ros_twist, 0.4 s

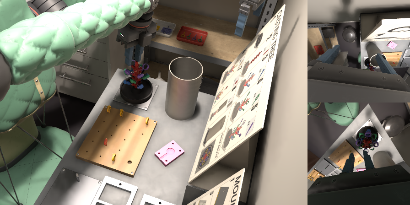R 471 207 184, -5 -13 -99, 21 97 -14, 28. L 722 414 321, 0 0 -100, 0 -100 0, 110. Camera 950 -413 899, -35 55 -76, 81 58 5

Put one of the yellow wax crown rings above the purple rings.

right_twist: {linear: {x: 0.104, y: -0.144, z: -0.141}, angular: {x: 0.18, y: 0.88, z: 0.77}}
right_gripper: {position: 0.028}
left_twist: {linear: {x: -0.001, y: 0.002, z: 0.000}, angular: {x: 0.00, y: 0.00, z: 0.00}}
left_gripper: {position: 0.110}
